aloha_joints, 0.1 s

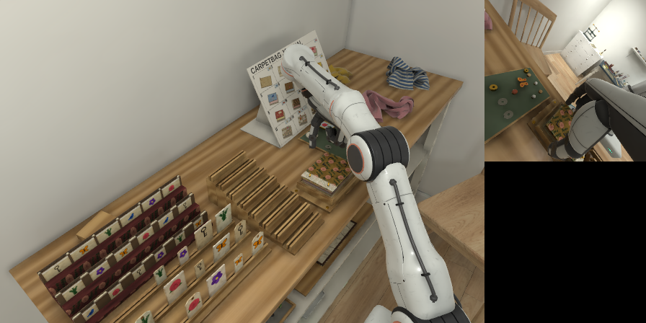R joints 32 43 50 -92 155 57, 509 -388 901, -5 12 -99, -95 -30 1, 72, tips 21 4 177, 21 132 178, 9 62 105, -14 57 94, -30 55 85. Torso joints 326. Base. Camera 92 474 1634, 52 -56 -65, -75 -66 -3
[0.552, 0.754, 0.876, -1.607, 2.707, 0.995, 0.53, 0.021, 0.004, 0.177, 0.021, 0.132, 0.178, 0.009, 0.062, 0.105, -0.014, 0.057, 0.094, -0.030, 0.055, 0.085, 0.326, 0.000, 0.000, 0.000]

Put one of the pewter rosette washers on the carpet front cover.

[0.543, 0.841, 0.789, -1.476, 2.455, 1.096, 0.41, 0.021, 0.017, 0.177, 0.021, 0.121, 0.178, 0.009, 0.062, 0.105, -0.014, 0.057, 0.094, -0.030, 0.055, 0.085, 0.326, 0.000, 0.000, 0.000]
